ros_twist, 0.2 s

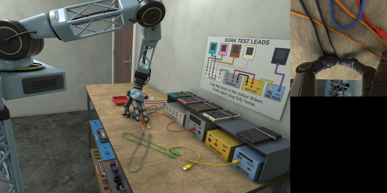R 577 -72 7, -34 -2 -94, -18 -98 9, 9, tips 0 -17 157, 30 125 157, 0 15 160, -30 124 157. Base. Camera -140 -821 489, 71 63 -32, 68 -73 7

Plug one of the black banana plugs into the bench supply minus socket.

twist: {linear: {x: 0.000, y: 0.000, z: 0.000}, angular: {x: 0.00, y: 0.00, z: 0.00}}
gripper: {position: 0.001}
thumb: {thumb_x: 0.000, thumb_y: 0.010, thumb_z: 0.000}
index: {index_x: 0.000, index_y: 0.000, index_z: 0.000}
middle: {middle_x: 0.000, middle_y: -0.016, middle_z: 0.000}
ring: {ring_x: 0.000, ring_y: 0.000, ring_z: 0.000}
cmd_vel: {linear: {x: 0.000, y: 0.000}, angular: {z: 0.00}}
